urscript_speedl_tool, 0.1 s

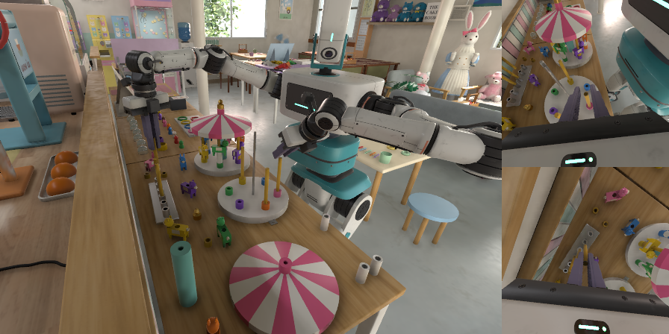R -316 358 791, 0 100 0, 65 0 76, 11. L 105 357 745, -33 70 63, 89 0 46, 25. Base. Camera 549, 1 48 88, 100 -2 0

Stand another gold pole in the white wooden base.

speedl(in_tool([-0.160, 0.070, -0.108, 0.00, 0.00, 0.00]), a=5) # right
rq_move(255) # right
speedl(in_tool([0.009, 0.014, -0.075, -0.01, -0.05, 0.04]), a=5) # left
rq_move(206) # left
set_base([0.000, 0.000, 0.00])
